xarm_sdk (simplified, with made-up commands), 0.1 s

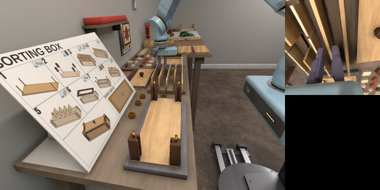R 540 -201 60, 0 0 -100, 100 0 0, 15. Base. Camera 443 574 297, 23 -86 -46, -97 -22 -7
arm.set_servo_cartesian([539.9, -201.5, 60.0, -179.7, -0.2, 90.0])
arm.set_gripper_position(179)
base.move(0.0, 0.0, 0.0)

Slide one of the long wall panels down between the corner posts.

arm.set_servo_cartesian([537.8, -201.4, 49.0, -180.2, -0.1, 90.0])
